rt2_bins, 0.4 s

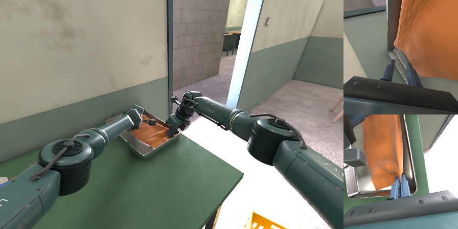R 676 -60 28, 21 38 -90, 65 -74 -16, 3. L 805 110 46, 86 9 -50, -48 49 -73, 31. Base. Head -6 31. Camera 119 -9 472, 85 -9 -52, -10 -99 0

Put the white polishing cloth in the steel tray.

0 128 128 128 128 128 128 200 128 128 128 128 128 128 183 128 128 128 128 128
